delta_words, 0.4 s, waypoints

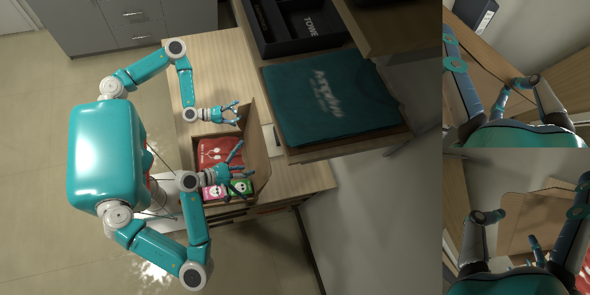R 90 857 283, 92 28 27, -38 79 48, 58, tips 0 -32 123, 98 0 106, 0 40 123, -98 0 106. L 80 998 589, 100 1 4, -4 1 100, 0, tips 0 -3 116, 98 0 106, 0 -12 123, -98 0 106. Base. Camera 1226, 0 92 39, 100 0 0

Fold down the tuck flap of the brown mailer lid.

R right 1 up 5 away 23 tipnear 13 ccw 1 close 1t500499501i500500500m500500501r500500499 L right 0 tipaway 0t500487489i500500500m500521488r500500500 B500500500
